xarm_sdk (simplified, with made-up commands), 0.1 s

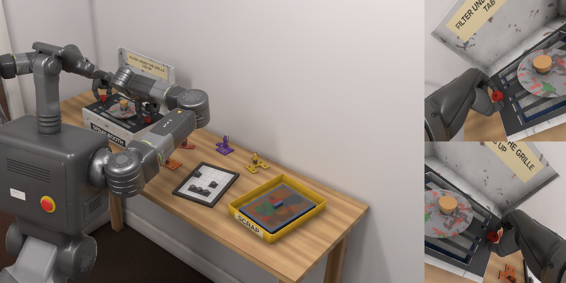R 559 11 108, 0 0 -100, 96 -29 0, 15, tips 15 25 125, 15 65 126, 7 45 62, -10 43 56, -22 42 51. L 633 248 108, 0 0 -100, -96 29 0, 15, tips 15 -24 124, 15 -64 126, 7 -45 63, -10 -43 56, -22 -42 51. Base. Camera -887 -891 1087, 77 34 -54, 41 -91 1
right.set_servo_cartesian([558.8, 10.6, 108.5, -180.0, 0.0, 72.9])
right.set_gripper_position(131)
right.move_thumb(15.5, 25.3, 124.5)
right.move_index(15.0, 65.4, 125.7)
right.move_middle(6.6, 44.8, 62.3)
right.move_ring(-9.9, 43.2, 55.8)
right.move_little(-21.7, 41.5, 51.3)
left.set_servo_cartesian([632.8, 248.1, 108.2, 179.9, -0.3, -106.9])
left.set_gripper_position(135)
left.move_thumb(15.2, -24.0, 124.1)
left.move_index(15.2, -63.8, 125.7)
left.move_middle(6.8, -44.7, 63.1)
left.move_ring(-9.7, -42.7, 55.7)
left.move_little(-21.8, -41.6, 50.7)
base.move(0.0, 0.0, 0.0)

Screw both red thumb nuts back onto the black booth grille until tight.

right.set_servo_cartesian([558.9, 11.2, 109.1, -180.0, 0.0, 72.9])
right.set_gripper_position(187)
right.move_thumb(15.5, 20.3, 124.5)
right.move_index(15.0, 71.4, 125.7)
right.move_middle(6.6, 44.8, 64.3)
right.move_ring(-10.2, 42.7, 56.0)
right.move_little(-21.1, 40.8, 51.6)
left.set_servo_cartesian([633.1, 248.5, 109.1, 179.9, -0.3, -106.8])
left.set_gripper_position(201)
left.move_thumb(16.2, -18.0, 124.2)
left.move_index(15.2, -70.8, 125.7)
left.move_middle(6.8, -44.7, 65.1)
left.move_ring(-9.7, -41.7, 57.7)
left.move_little(-21.3, -41.3, 51.1)
base.move(0.1, 0.1, 0.0)
